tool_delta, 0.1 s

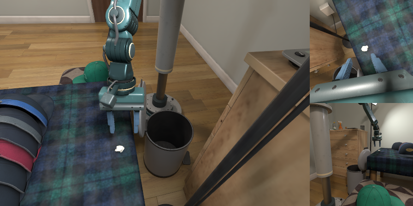R -61 388 274, 2 95 -30, -100 0 -6, 56. Camera 1009, 5 71 70, 100 -7 0

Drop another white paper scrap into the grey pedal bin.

R509513527500501500500
